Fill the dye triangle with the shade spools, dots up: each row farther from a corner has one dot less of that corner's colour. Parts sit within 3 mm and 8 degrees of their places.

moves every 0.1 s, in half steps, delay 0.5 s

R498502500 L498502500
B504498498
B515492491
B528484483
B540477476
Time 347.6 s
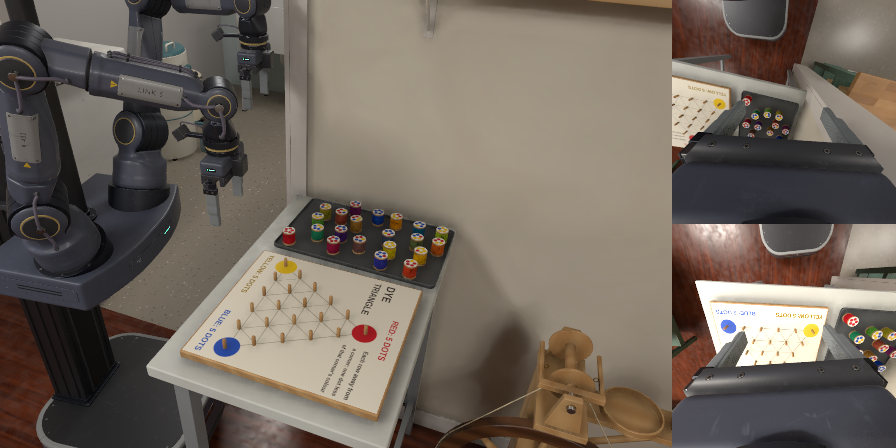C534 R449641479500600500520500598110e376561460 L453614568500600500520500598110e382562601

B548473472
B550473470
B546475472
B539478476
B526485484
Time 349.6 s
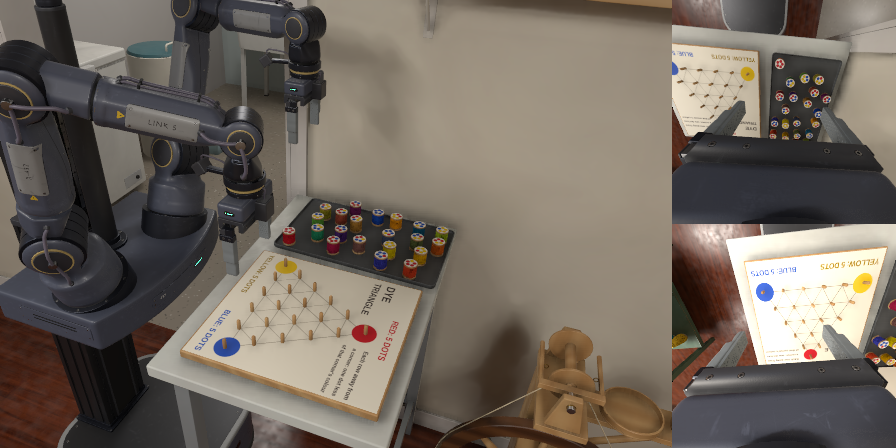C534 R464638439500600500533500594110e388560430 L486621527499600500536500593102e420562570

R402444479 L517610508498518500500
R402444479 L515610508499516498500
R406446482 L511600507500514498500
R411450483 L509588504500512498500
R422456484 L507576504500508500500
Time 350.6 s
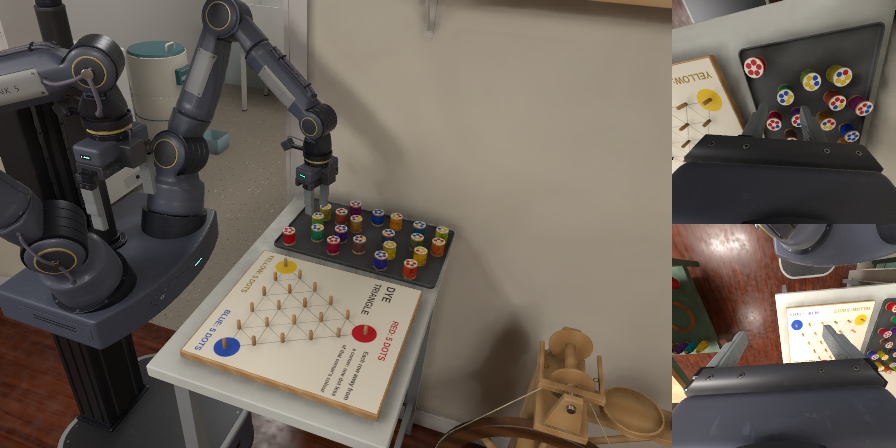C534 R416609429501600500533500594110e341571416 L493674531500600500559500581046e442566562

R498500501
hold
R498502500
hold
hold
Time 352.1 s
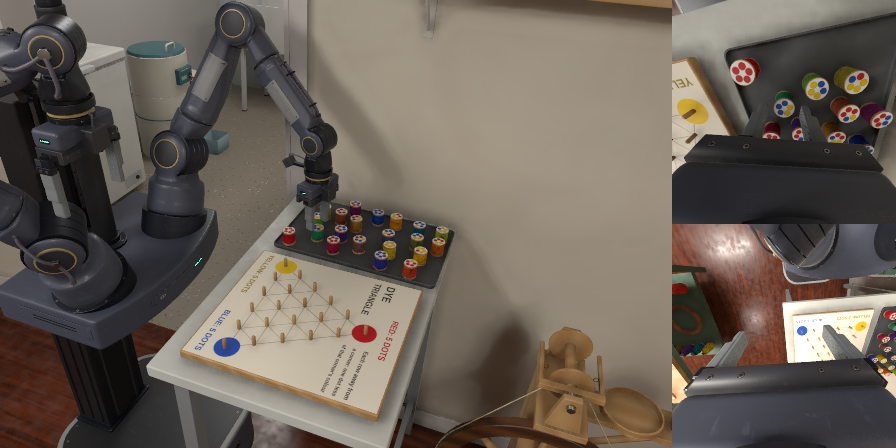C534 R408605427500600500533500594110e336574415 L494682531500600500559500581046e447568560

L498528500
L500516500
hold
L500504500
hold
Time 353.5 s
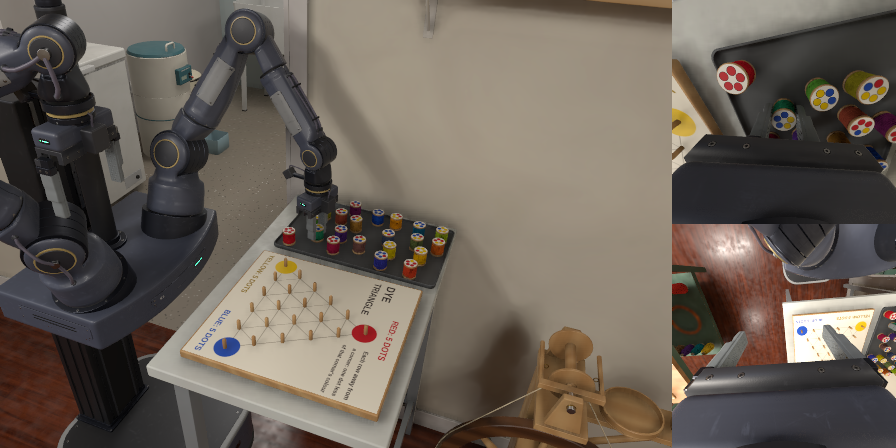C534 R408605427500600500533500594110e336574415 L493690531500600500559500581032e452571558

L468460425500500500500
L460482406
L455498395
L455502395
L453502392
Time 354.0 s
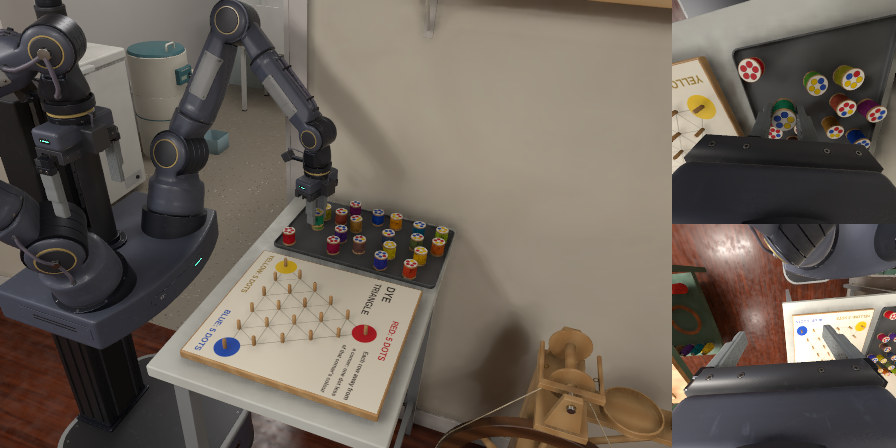C534 R408605427500600500533500594110e336574415 L492674527500600500559500581032e441565560

L455502395
L453502394
L455502395
L457502402
L459502404
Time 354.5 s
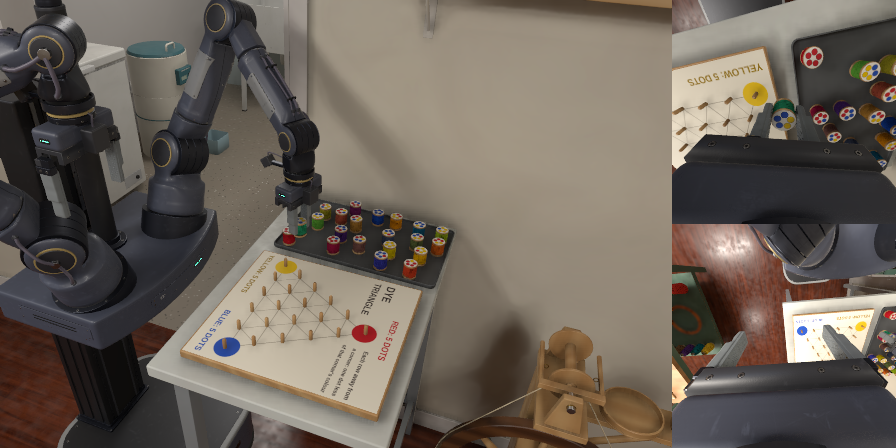C534 R408605427500600500533500594110e336574415 L481670502500600501559499581032e444565550

L464502418
L467504429
L473512440
L480518452
L488522471
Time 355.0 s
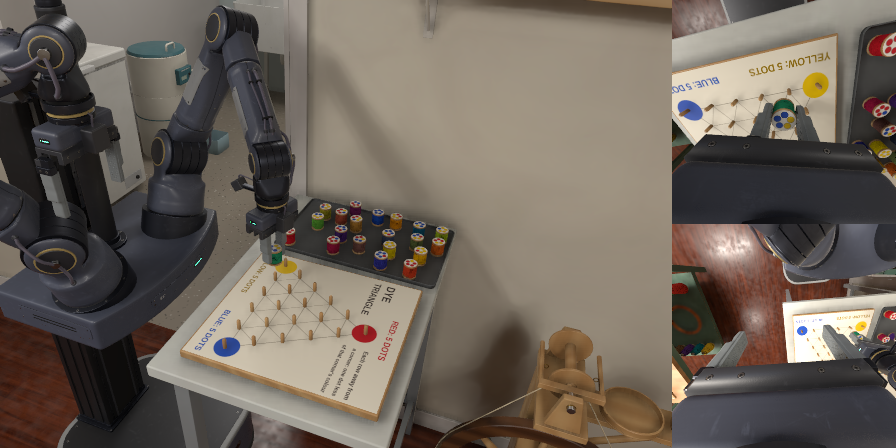C534 R408605427500600500533500594110e336574415 L471670477500600501559500581032e446567535

L492522484
L497518495
L498510500
L500504502
L500502502
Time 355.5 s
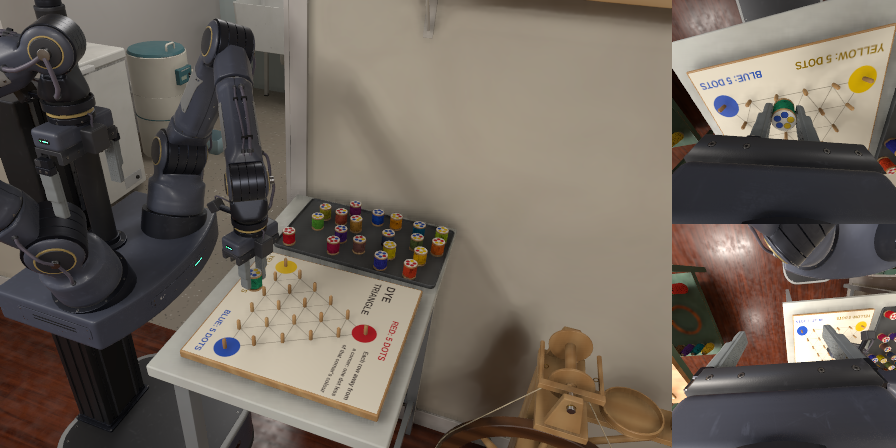C534 R408605427500600500533500594110e336574415 L463673457500600501559500581032e447571519

hold
hold
L498516501
L498532501
L498542501
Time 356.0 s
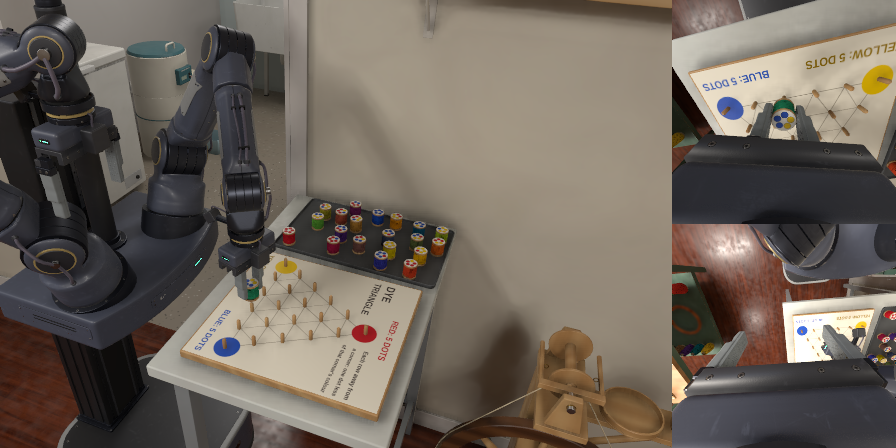C534 R408605427500600500533500594110e336574415 L462676456500600500559500581032e447572518

L500542502
L500534502
L500522502500500500514
L500512502
hold
hold
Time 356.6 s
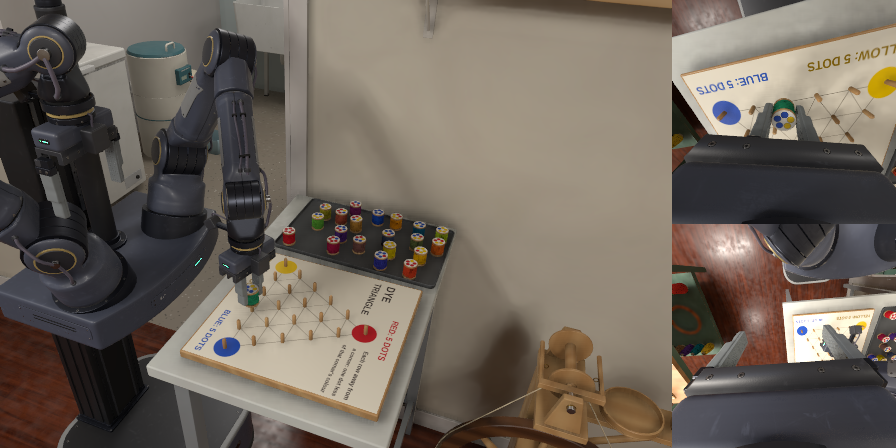C534 R408605427500600500533500594110e336574415 L462682456500600501559500581032e449574514

L500502500
hold
hold
hold
hold
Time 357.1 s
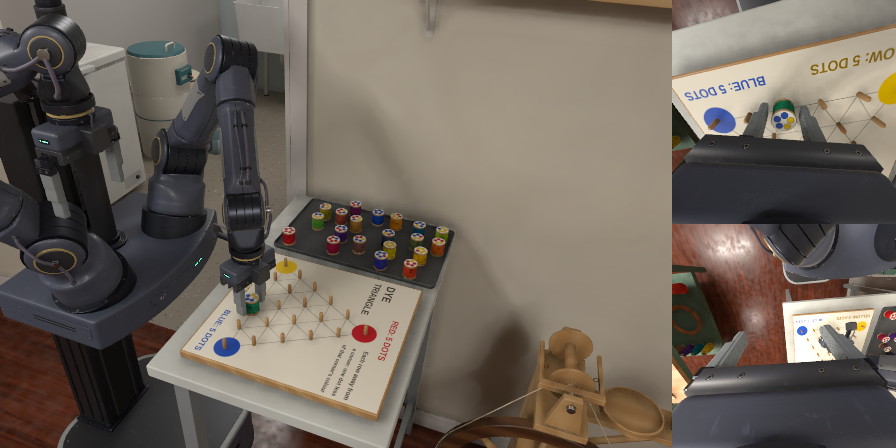C534 R408605427500600500533500594110e336574415 L462686456500600501559500581046e450575513

L498488501
L500474502
L501456506
L503446515498502500500
L508454543497504497500
L514472573497504497500
L520488597495506495500
L521498610496508493500
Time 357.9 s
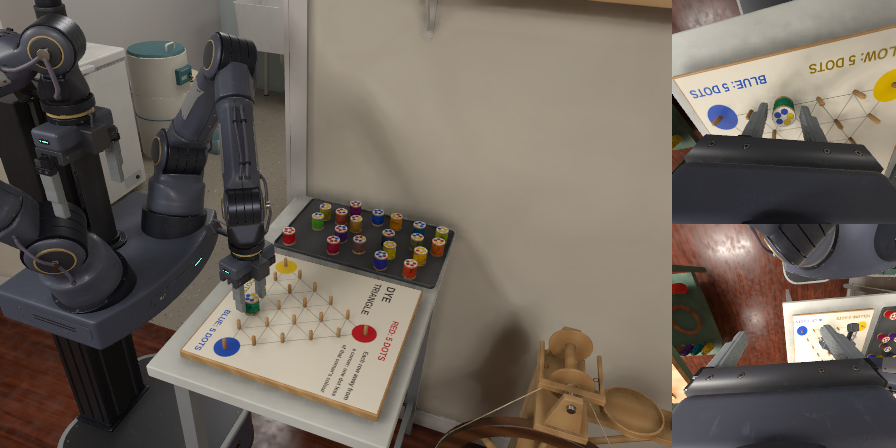C534 R408605427500600500533500594110e336574415 L462681457500600501559500581046e448573516

R500500502 L523502614494508492500
L523502612494508492500
L523502612494510492500
L523502612494510492500
L522502608494508492500
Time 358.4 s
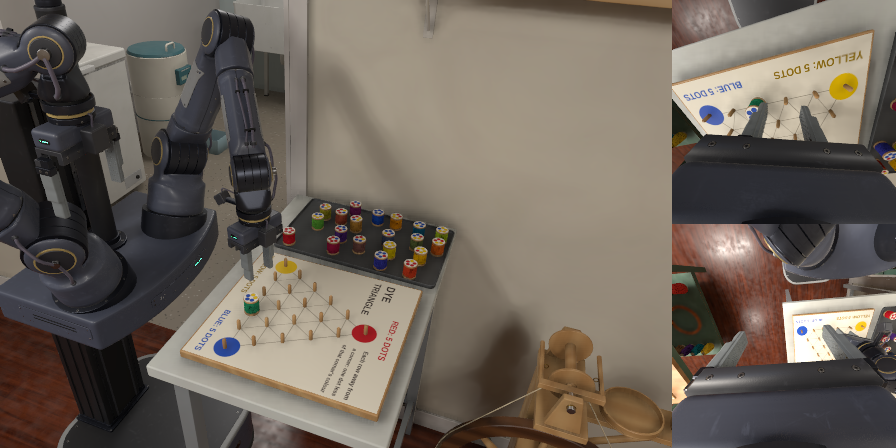C534 R408605427500600500533500594110e336574415 L465674473503600497563500578046e445567530

L520502599496506493500
L518508589497506495500
L517514578497506495500
L513522560
L508526545499502498500
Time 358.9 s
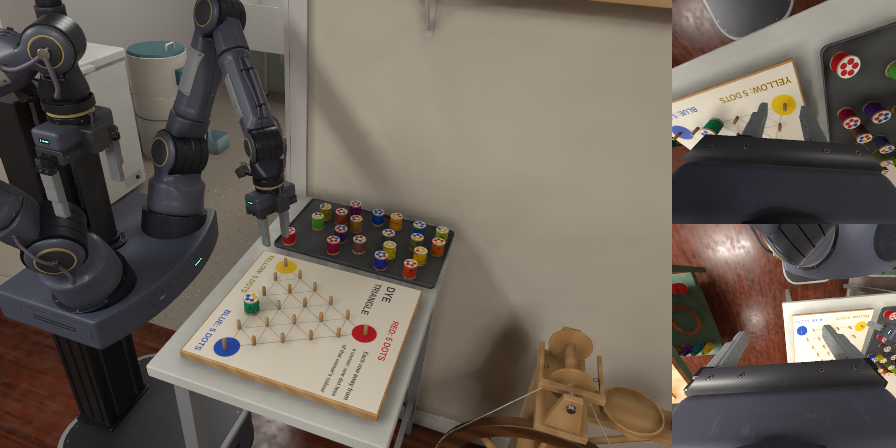C534 R408605427500600500533500594110e336574415 L471674503510599490569501573046e436563555

L506528528
L503524515
L501518506
L500510502
L500506500
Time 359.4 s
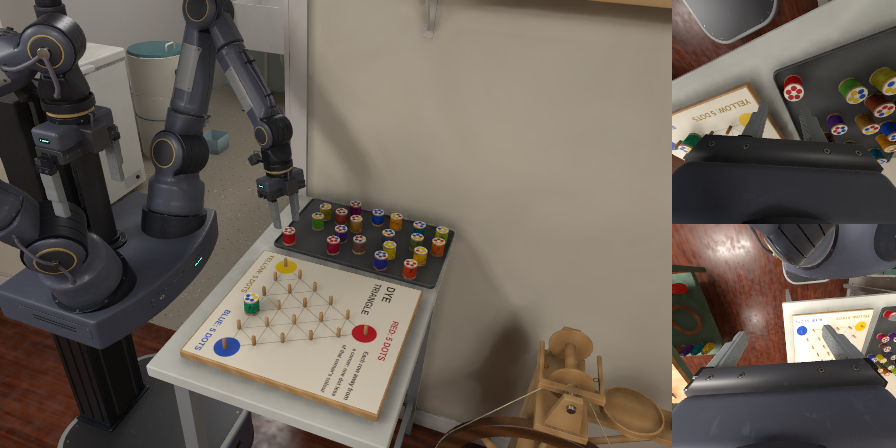C534 R408605427500600500533500594110e336574415 L475677523513598486572500569046e428562566

hold
hold
hold
L500514500
L500528500
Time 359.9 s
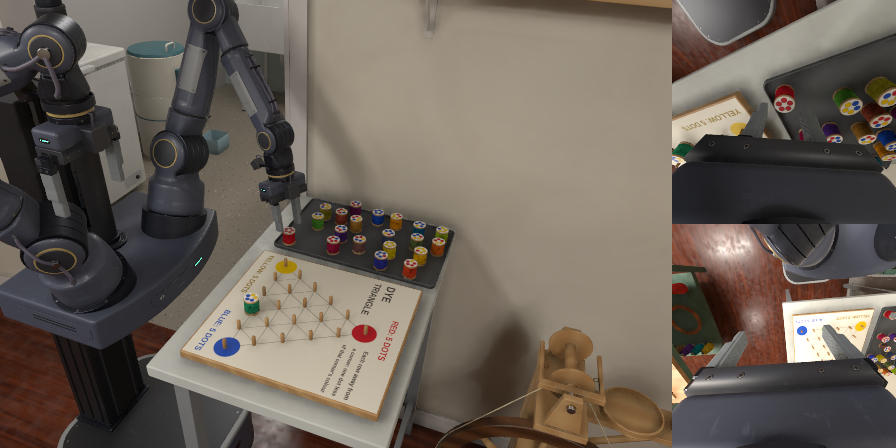C534 R408605427500600500533500594110e336574415 L476681526513598486572500569046e431563566

L500540500
L498540500500500500481
L498530500
L500518500
hold
hold
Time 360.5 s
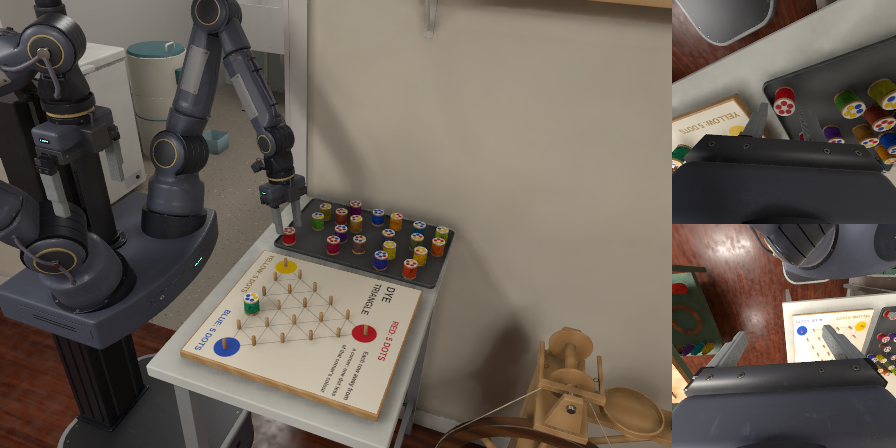C534 R408605427500600500533500594110e336574415 L476684526513598486572500569046e434564565

hold
hold
L500502500500500500492
hold
hold
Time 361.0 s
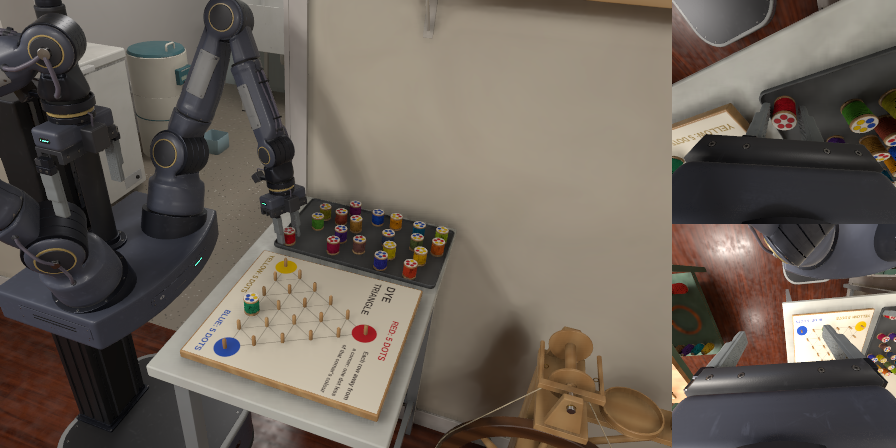C534 R408605427500600500533500594110e336574415 L476690526513598486572500569032e440565561

L498488500
L500472500
L502446499500500498500
L504428493
L512424476
L523438454
L540462427500498502500
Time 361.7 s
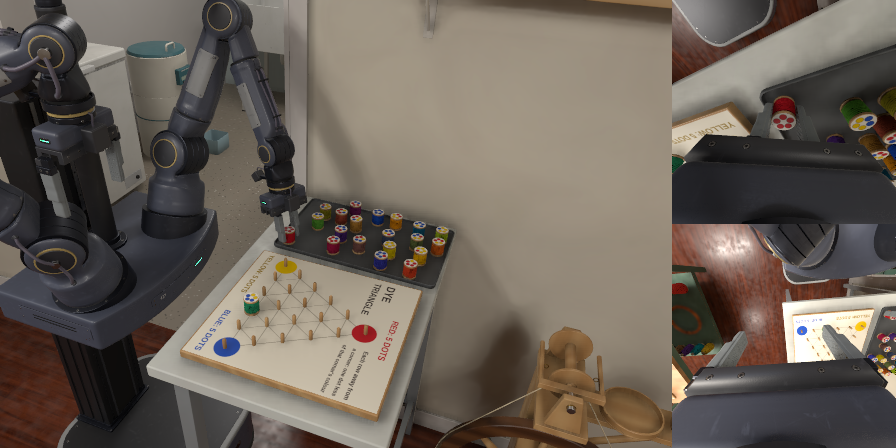C534 R408605427500600500533500594110e337574415 L476687526513598486572500569032e437564563

L550484409
L555498398500496500500
L555502398
L554502400499496498500
L555502398
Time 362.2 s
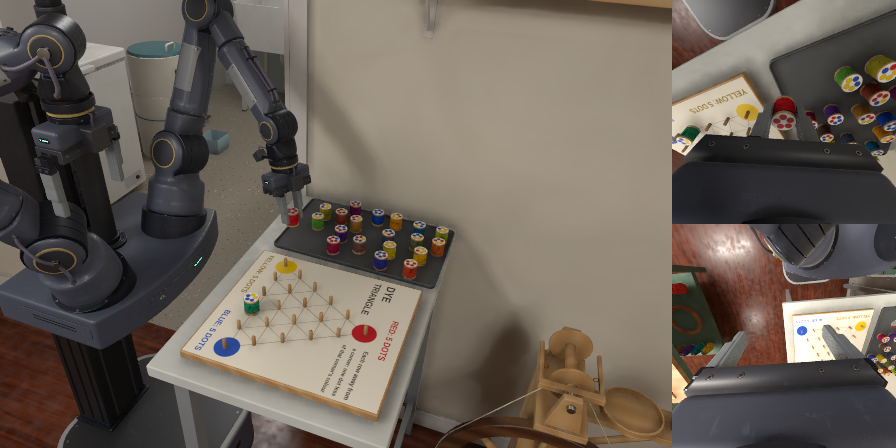C534 R408605427500600500533500594110e336574415 L480671519514598486572500569032e427562567

L554502400500496500500
L554502400
L554502400498496500500
L555500398
L554500402499498498500
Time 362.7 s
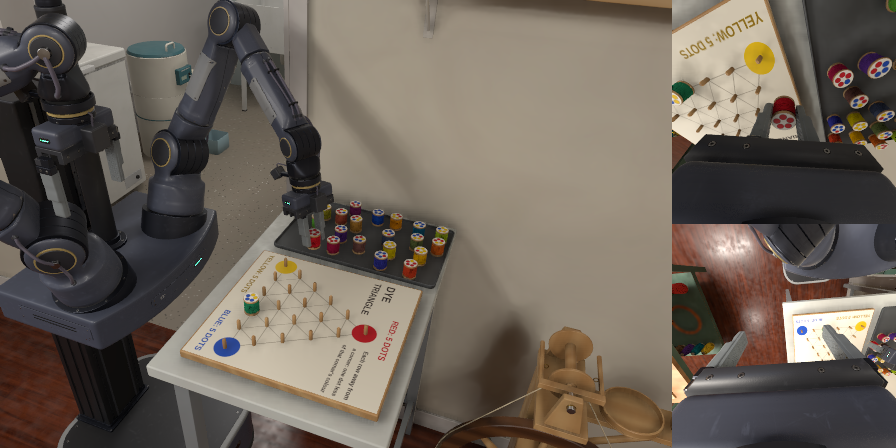C534 R408605427500600500533500594110e336574415 L496670490514598487570500572032e448567547

L551500407500498498500
L546502416
L541504423498498500500
L535510440
L528516451499498498500
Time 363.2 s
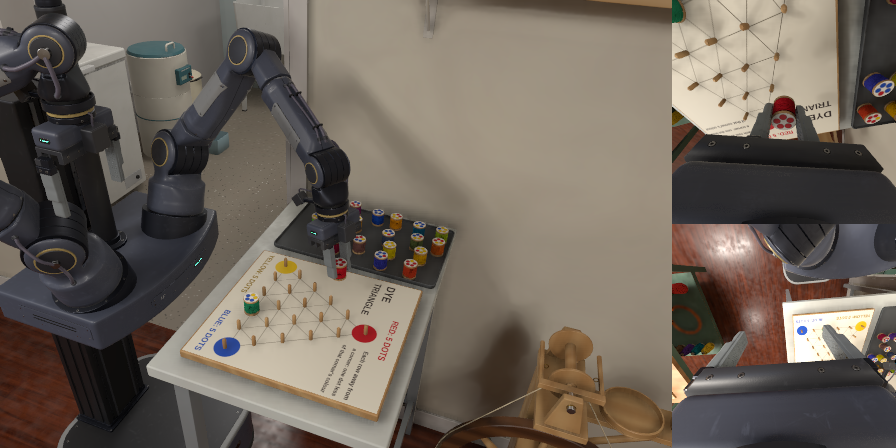C534 R408605427500600500533500594110e336574415 L509670465514598487568500574032e458575530

L518520467
L508522481
L503516495500500500500
L502510500
hold
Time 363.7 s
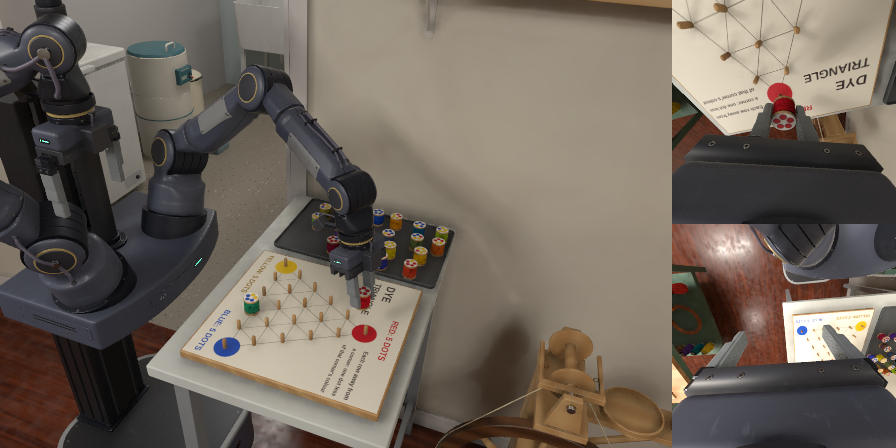C534 R408605427500600500533500594110e336574415 L521672444514598487566500575032e466591511

hold
hold
L498516501
L498532501
L500544502
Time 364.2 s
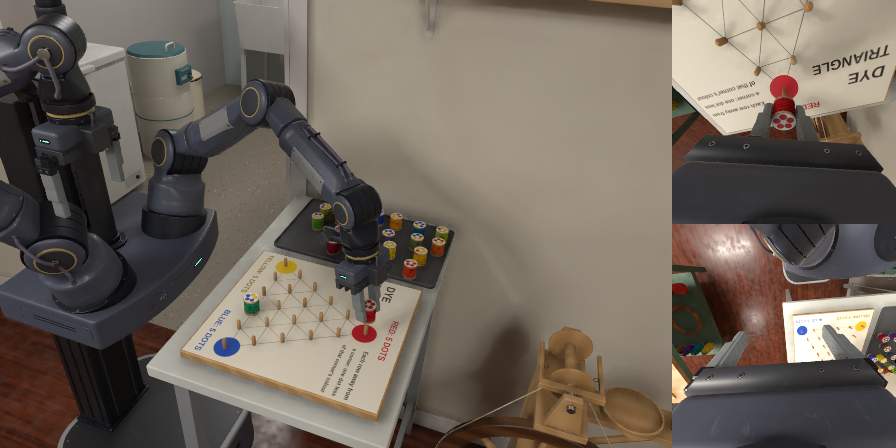C534 R408605427500600500533500594110e336574415 L522676442515598487566500575032e467595508

L500542500
L500534502
L500520502500500500514
L500510502
hold
hold
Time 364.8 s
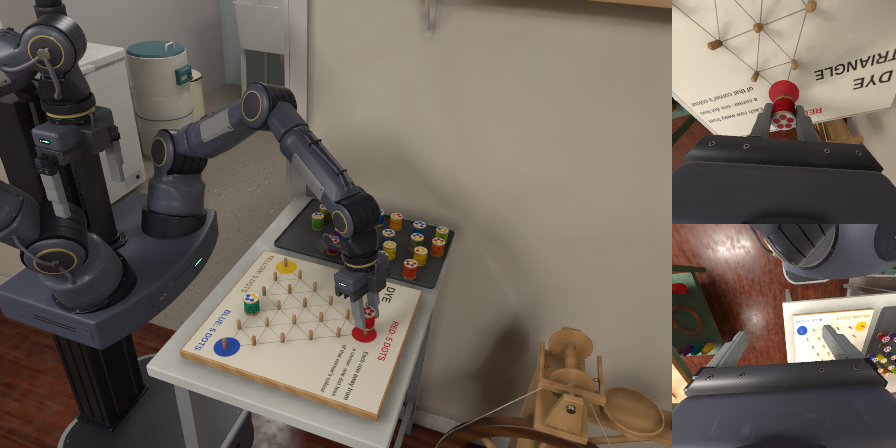C534 R408605427500600500533500594110e336574415 L522682442515598487566500575032e469597507

hold
hold
hold
hold
hold
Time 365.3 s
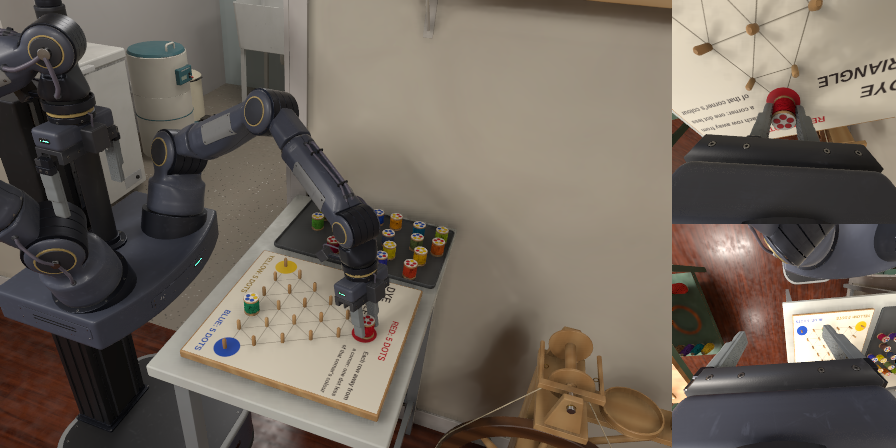C534 R408605427500600500533500594110e336574415 L522686442515598487566500575032e469598506

L498488500
L500474502
L501454504
L507444514498498500500
L520452538499494498500
L532472565499492498500e507474551
L545488589497488497500
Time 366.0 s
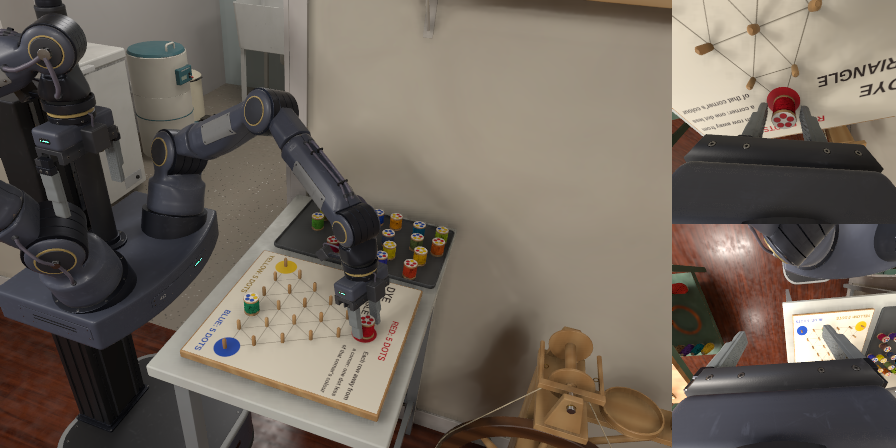C534 R408605427500600500533500594110e336574415 L522684442515598487566500575046e469598506

L551496598497486495500
L554500601497486495500
L554500603497484495500
L552502603497484495500
L549502596497486495500
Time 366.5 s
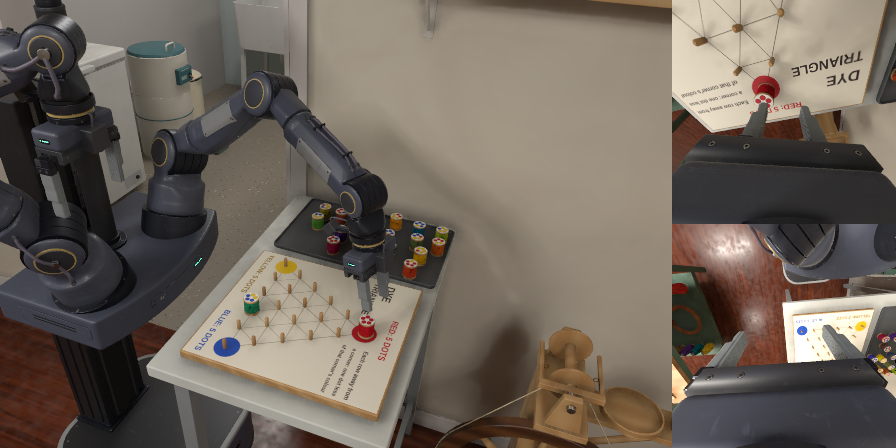C534 R408605427500600500533500594110e336574415 L529673454517598486562500579046e469591517

L545506587497488495500
L539512577499490496500
L531520561499492498500
L524528547499494498500
L514530528
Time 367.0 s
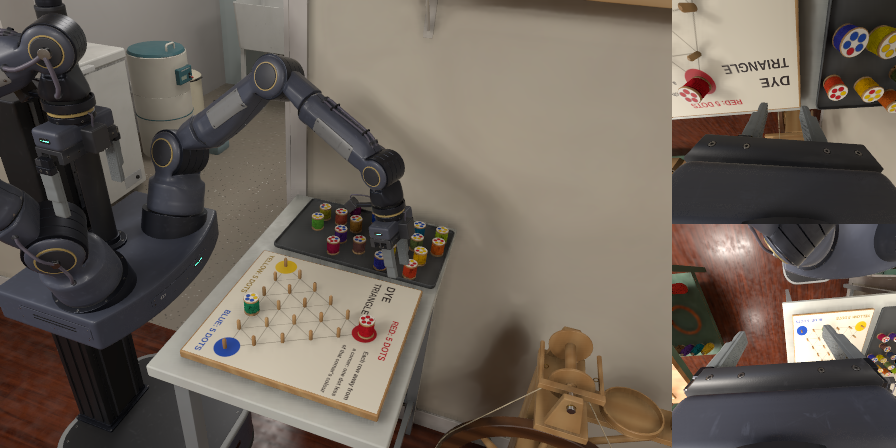C534 R408605427500600500533500594110e336574415 L543673481523596486550500586046e471587532

L505526515
L503518507
L500510502
hold
hold
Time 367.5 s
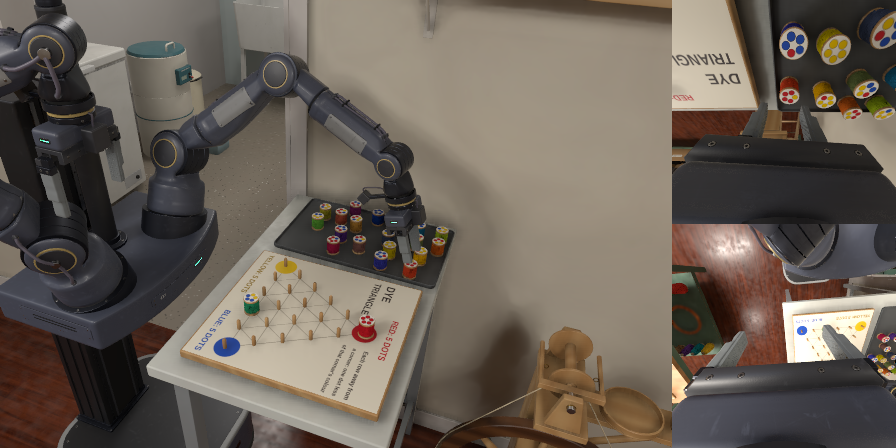C534 R408605427500600500533500594110e336574415 L551679495527595487545500590046e474589539

L500500500
hold
L500504500
L498514500
L498528500
L498540500
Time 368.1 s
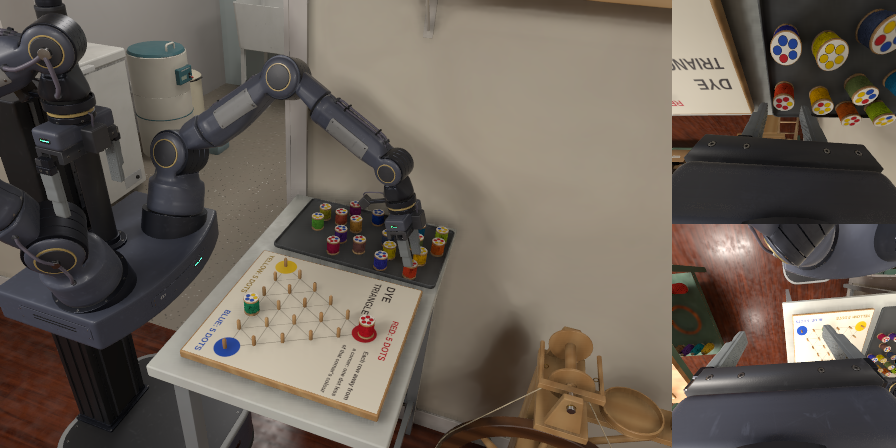C534 R408605427500600500533500594110e336574415 L551681496527595487545500589046e475590539

L500542502500500500481
L500530502
L500518502
hold
hold
hold
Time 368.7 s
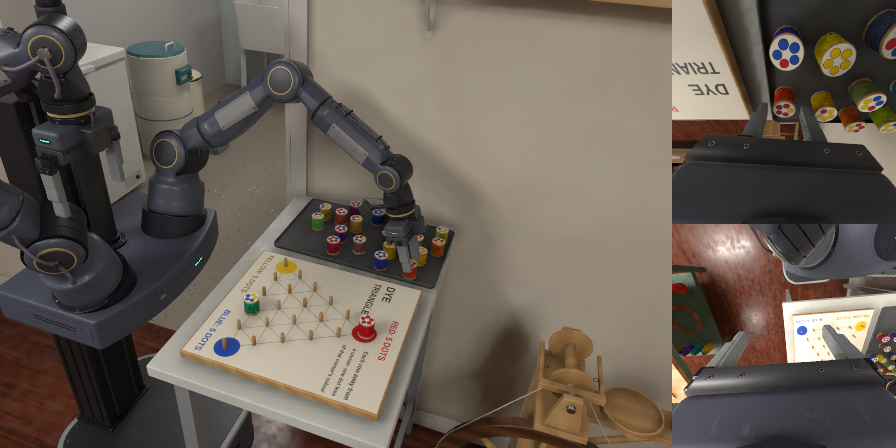C534 R408605427500600500533500594110e336574415 L551686496527595487545500589046e476592538

hold
L498500500500500500492
hold
hold
hold
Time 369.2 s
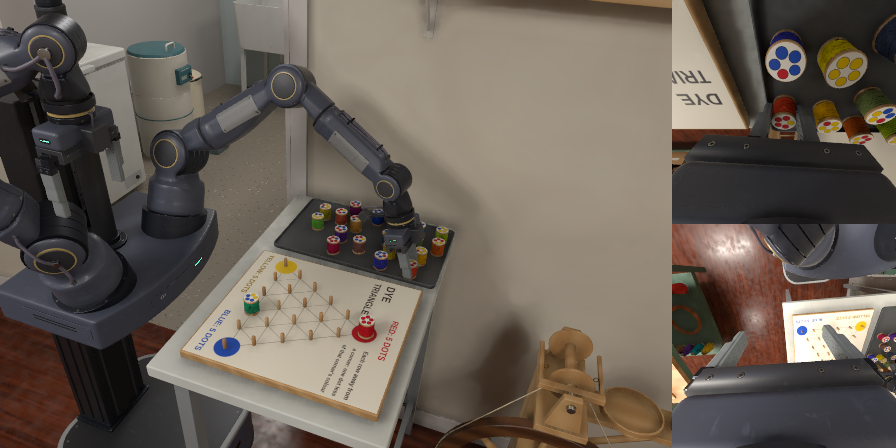C534 R408605427500600500533500594110e336574415 L551690496527595487545500589032e477594537

L500490502
L498472501
L496446499
L493428494
L482422479
L464436461
L445460438
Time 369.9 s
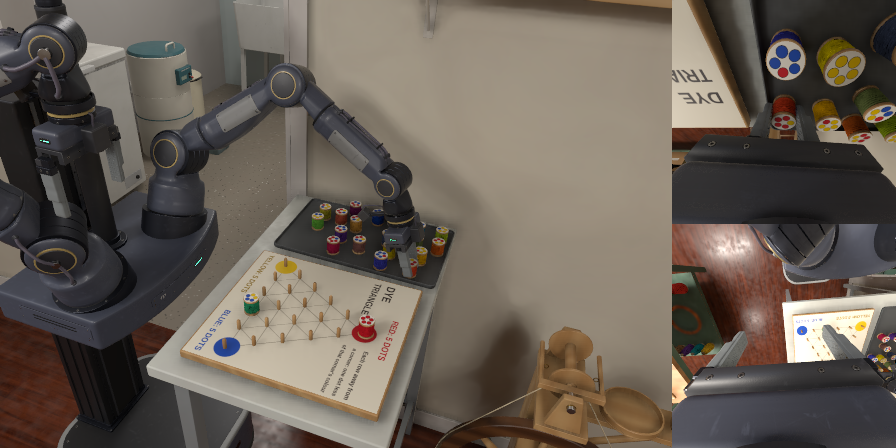C534 R408605427500600500533500594110e336574415 L551689496527595487545500589032e477594538

L431482424
L426496415
L426500415
L426502415
L430502422
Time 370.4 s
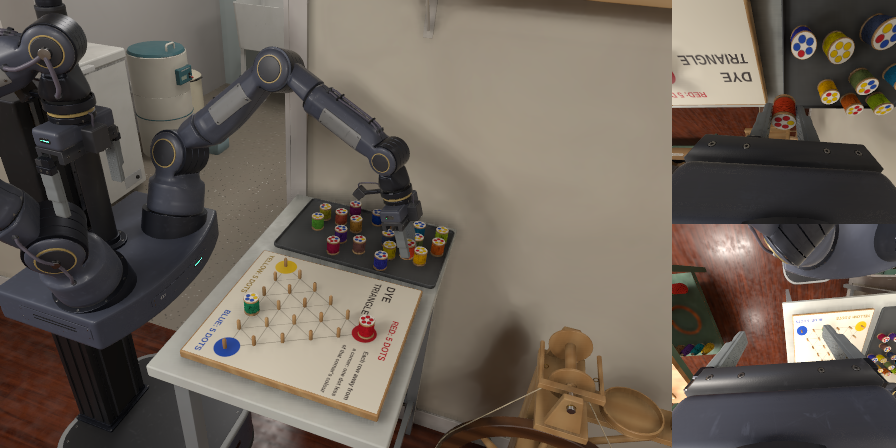C534 R408605427500600500533500594110e336574415 L544671488527595487545500589032e469584536

L436504432e480496464
L444504440
L454510450
L464516459
L475522474
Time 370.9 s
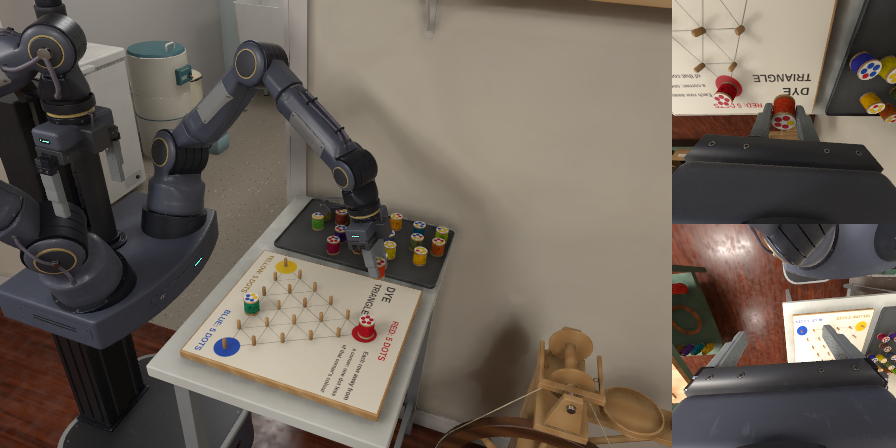C534 R408605427500600500533500594110e336574415 L527670468527595487545500590032e462580526

L487524487
L495518497
L498510500
hold
hold
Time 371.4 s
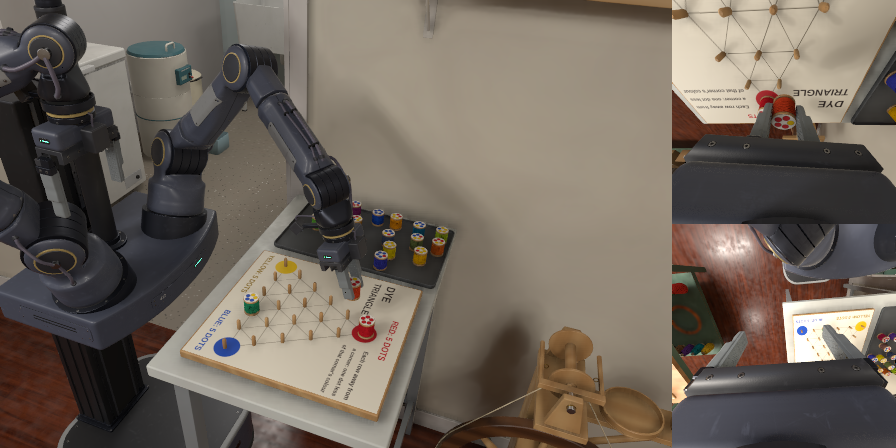C534 R408605427500600500533500594110e337574415 L515673453527595487545500590032e458580516

hold
L500516500
L500532500
L500544502
L500542502
L500534502
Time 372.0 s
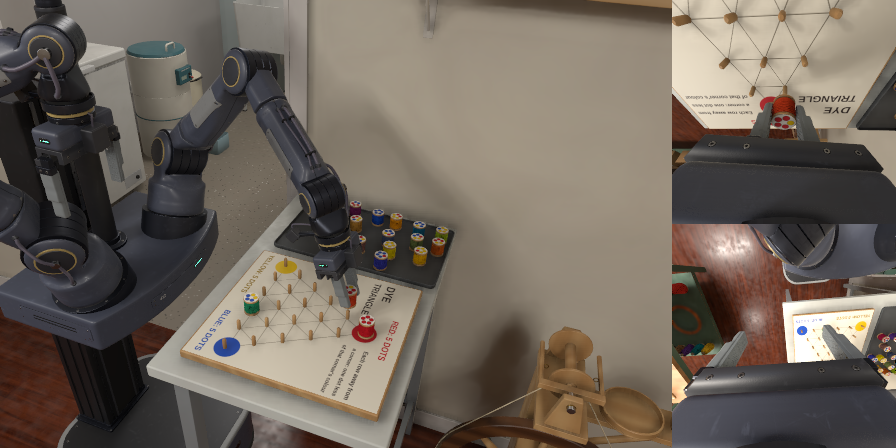C534 R408605427500600500533500594110e337574415 L514675452527596487545500589032e458581515

L498522501500500500514
L498510501
L498506501
hold
L500502500
